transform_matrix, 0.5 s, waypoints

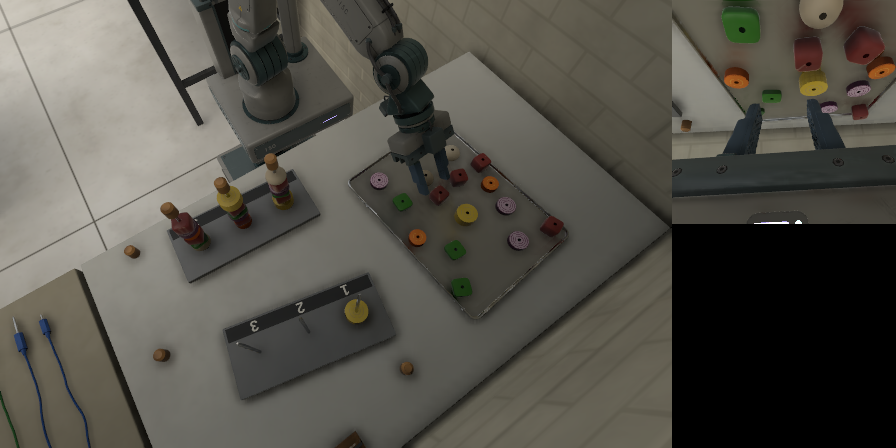R 590 126 100, 60 8 -80, -12 99 0, 45. Base. Camera 804 -213 712, -35 20 -92, 51 86 -1
matrix: -0.791 -0.124 0.598 0.590 -0.099 0.992 0.075 0.126 -0.603 0.000 -0.798 0.100; gripper: 0.045
base: 0.000 0.000 0.000

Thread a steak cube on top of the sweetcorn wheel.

matrix: -0.793 -0.134 0.594 0.577 -0.106 0.991 0.081 0.155 -0.600 0.001 -0.800 0.090
